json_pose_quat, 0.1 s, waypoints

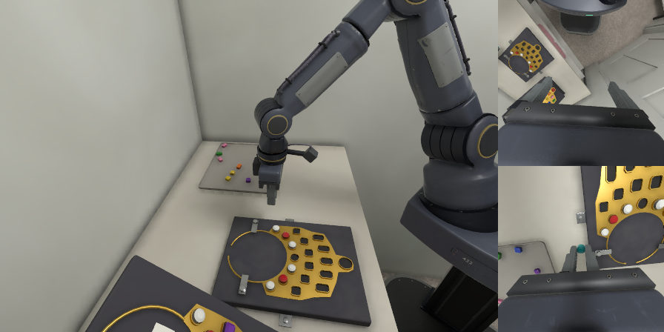R 382 -465 82, 0 0 -100, 79 62 0, 15. L 376 31 467, 0 0 -100, 0 100 0, 110. Base. Camera 722 -117 518, -50 -65 -57, -77 64 -5
{"right": {"position": [0.382, -0.465, 0.082], "rotation": [0.001, -0.437, -0.900, 0.002], "gripper": 0.015}, "left": {"position": [0.376, 0.031, 0.467], "rotation": [0.001, 0.000, -1.000, -0.001], "gripper": 0.110}, "base": [0.000, 0.000, 0.000]}

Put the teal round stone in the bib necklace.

{"right": {"position": [0.395, -0.438, 0.081], "rotation": [0.001, -0.439, -0.898, 0.001], "gripper": 0.000}, "left": {"rotation": [0.000, 0.000, -1.000, 0.000]}}
